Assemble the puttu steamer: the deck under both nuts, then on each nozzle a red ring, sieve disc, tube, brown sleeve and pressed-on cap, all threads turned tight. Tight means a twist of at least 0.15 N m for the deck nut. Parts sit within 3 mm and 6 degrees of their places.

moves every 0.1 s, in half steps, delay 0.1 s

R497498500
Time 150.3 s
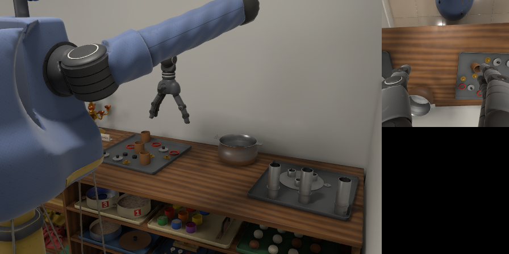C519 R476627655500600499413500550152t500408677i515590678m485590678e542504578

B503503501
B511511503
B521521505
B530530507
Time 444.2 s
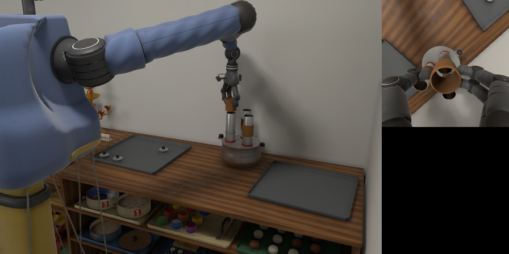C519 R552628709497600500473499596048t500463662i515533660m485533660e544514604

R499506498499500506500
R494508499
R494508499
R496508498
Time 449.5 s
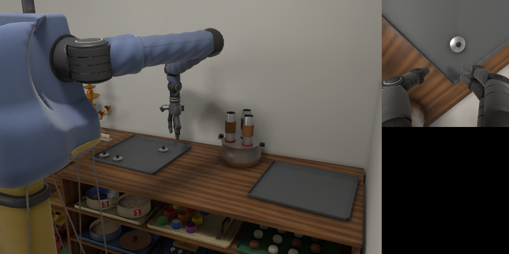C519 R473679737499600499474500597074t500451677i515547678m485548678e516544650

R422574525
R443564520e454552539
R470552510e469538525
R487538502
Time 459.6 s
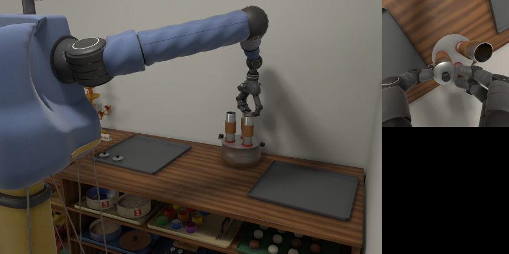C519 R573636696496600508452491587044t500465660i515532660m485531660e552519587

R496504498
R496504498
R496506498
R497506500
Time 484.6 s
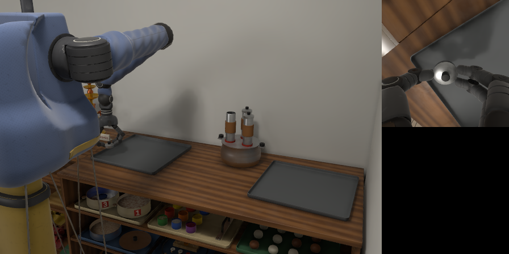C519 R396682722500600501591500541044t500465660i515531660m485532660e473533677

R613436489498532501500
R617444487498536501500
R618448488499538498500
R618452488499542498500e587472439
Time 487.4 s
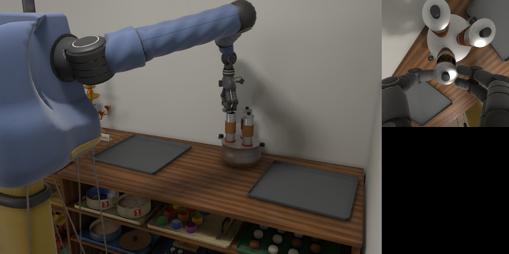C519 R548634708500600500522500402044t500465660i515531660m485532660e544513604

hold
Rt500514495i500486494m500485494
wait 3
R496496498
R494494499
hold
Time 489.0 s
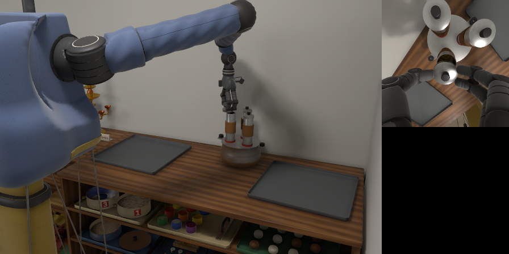C519 R548634709500600499522499402044t500465660i515531660m485531660e544513605

R508500501497500500500
R508498501497500500500
R507498502
R507500500
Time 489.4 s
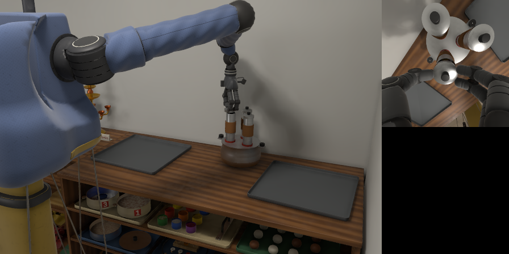C519 R551635709500600498522498402044t500465660i515531660m485531660e543514607

R506500498
R502500499
R497500500
R497502500
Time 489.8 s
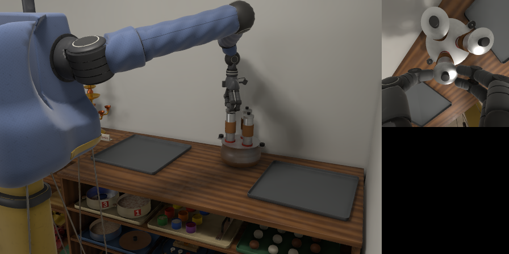C519 R552635709500600498522498402044t500465660i515531660m485531660e543514607

R497502500
R496502498
R496504498
R498506497
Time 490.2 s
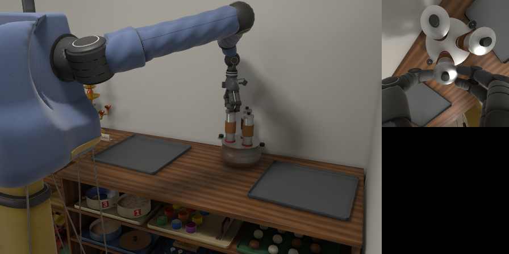C519 R552637709500600498522498402044t500465660i515531660m485531660e543515607

R497506500
R497506500
R497506500
R497506500
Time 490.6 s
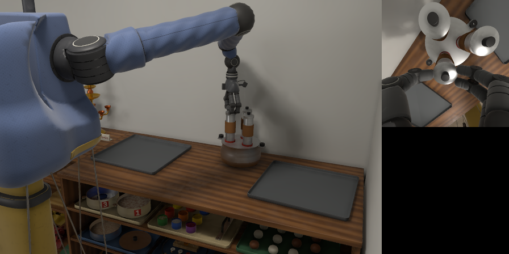C519 R552639709500600498522498402044t500465660i515531660m485531660e543516608

R496508498
R496514498
R499516498
hold
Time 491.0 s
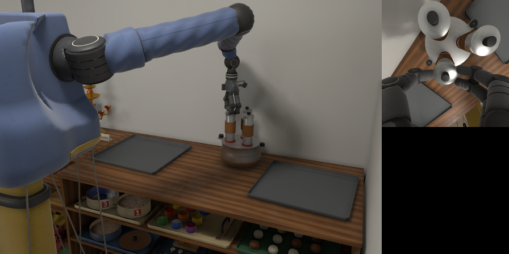C519 R552639709500600498522498402044t500465660i515531660m485531660e543517608

Rt500520491i500483494m500483494
R496514498
hold
R496510498t500513495i500489496m500489496
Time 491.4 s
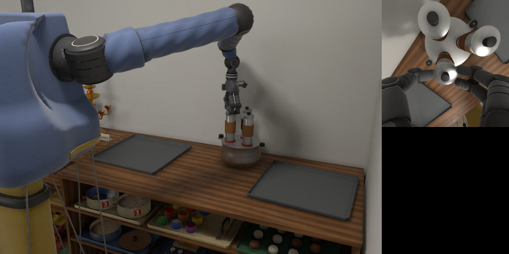C519 R552639709500600498521498402044t500465659i515531660m485531660e543517609

R496500498t500503499i500497499m500497499
R496490498t500499501i500501500m500501500
R498486497t500498503i500502500m500502500
R498484497500500500500t500496506i500504501m500504501
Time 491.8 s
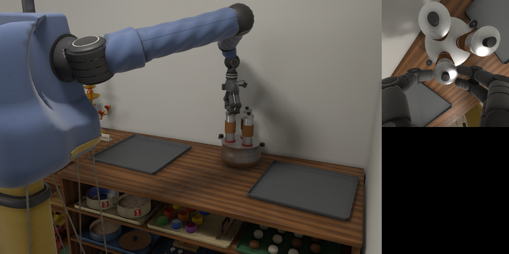C519 R552639709500600498522498402047t500463661i515532660m485532660e543516608

R496480498t500494509i500507507m500507507
R494474499t500489514i500515518m500515518
R494462499t500482511i500516515m500516515
R494448495t500481507i500520510m500520510
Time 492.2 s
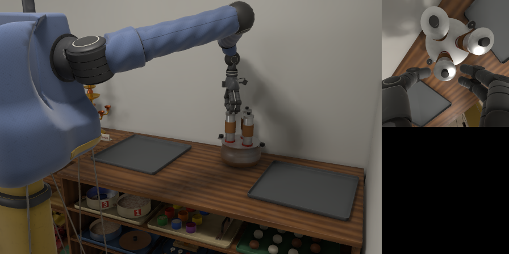C519 R552633709500600497522498402074t500451675i515547675m485547675e543514607

R488434487t500488502
R474428472e502462472
R453432450500500500500t500498499
R439440430501500502500
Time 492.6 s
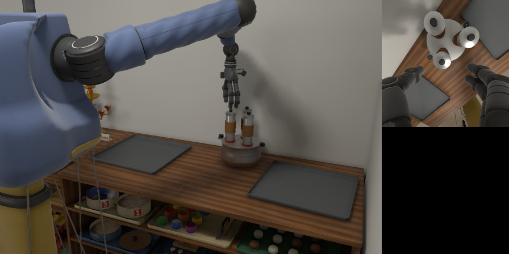C519 R545618701500600498521498402099t500438677i515560678m485560678e544505599

R431454419503500500500t500499500m500501500e521476423
R430468418e511464430
R437478427e507472442
R447484442500500503500e509490454
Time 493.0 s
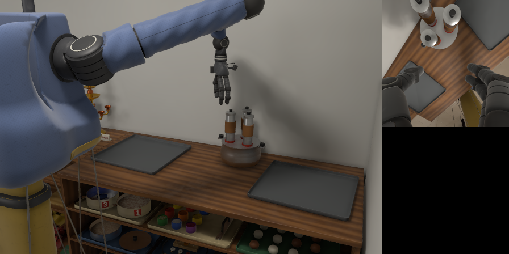C519 R533612687501600500522500402100t500438677i515560678m485560678e547498583

R459492458
R473498470498500501500
R485498486
hold
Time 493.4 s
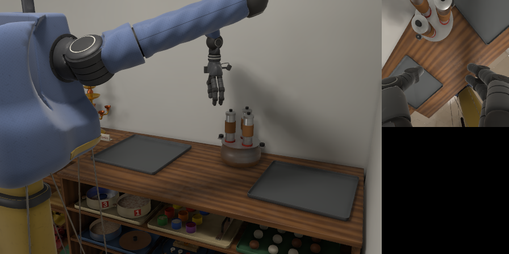C519 R528612680500600500522500402100t500438677i515560678m485560678e549498577

hold
hold
hold
hold
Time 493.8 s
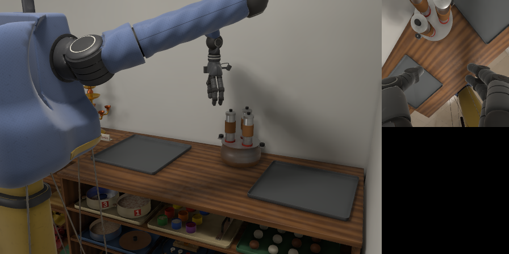C519 R528612680500600500522500402100t500438677i515560678m485560678e549498577

hold
hold
hold
hold
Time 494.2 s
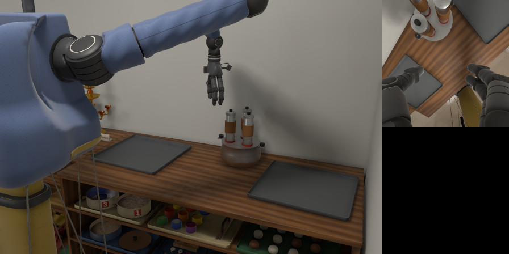C519 R528612680500600500522500402100t500438677i515560678m485560678e548498577

hold
hold
hold
hold
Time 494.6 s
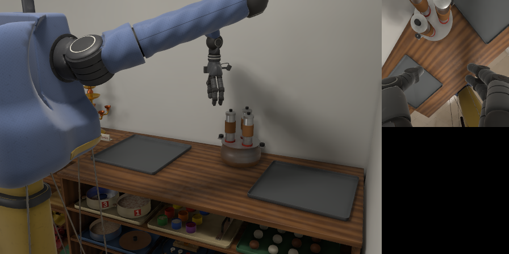C519 R528612680500600500522500402100t500438677i515560678m485560678e549498577

done
